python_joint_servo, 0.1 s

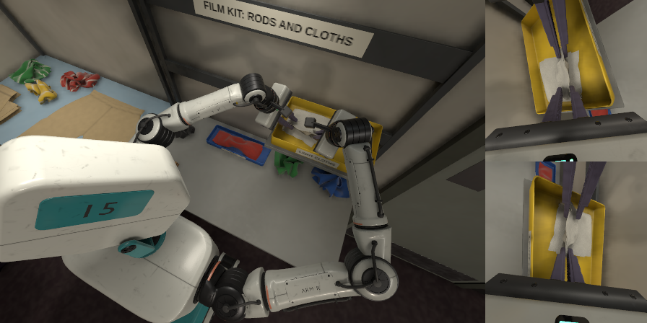R joints 123 56 -95 86 101 -79 -54, 587 -299 362, 53 20 -83, 85 -12 51, 6. L joints 114 -16 -82 36 -86 73 -47, 602 -195 364, 44 -41 -80, -84 11 -52, 19. Torso joints 327. Base. Camera 77 -259 973, 44 22 -87, 43 -90 -1
right.servo_j([2.139, 0.972, -1.654, 1.505, 1.757, -1.385, -0.942])
right.gripper.move(0.006)
left.servo_j([1.982, -0.287, -1.428, 0.632, -1.495, 1.270, -0.821])
left.gripper.move(0.019)
torso.move(0.327)
base.move(0.000, 0.000, 0.000)

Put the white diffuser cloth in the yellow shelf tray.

right.servo_j([2.138, 0.964, -1.652, 1.488, 1.770, -1.400, -0.948])
right.gripper.move(0.017)
left.servo_j([1.979, -0.280, -1.423, 0.642, -1.490, 1.269, -0.821])
left.gripper.move(0.024)
